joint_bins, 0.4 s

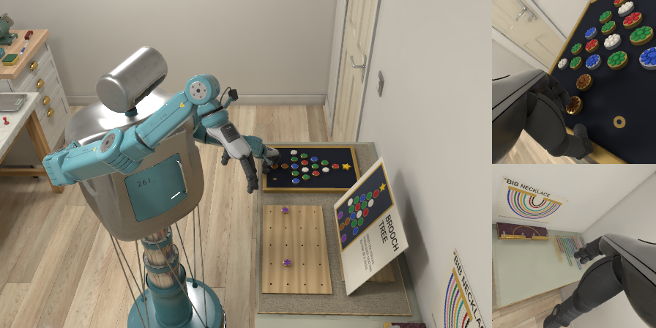R joints 122 -15 -54 38 55 -106 46, 505 54 621, 0 0 -100, 100 0 0, 96, tips 15 -12 123, 21 106 124, 4 106 125. L joints -44 4 45 119 -4 -74 77, 32 562 27, 0 2 -100, 27 -96 -2, 22, tips 16 -21 107, 17 -71 104, 7 -44 74. Torso joints 458. Base. Camera 1201 -436 1386, -61 45 -65, 61 79 -3

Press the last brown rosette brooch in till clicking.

128 128 128 129 128 128 128 255 128 128 128 128 128 128 128 128 128 125 129 130 135 132 122 127 64 128 128 128 127 127 130 128 128 128 128 128 128 128
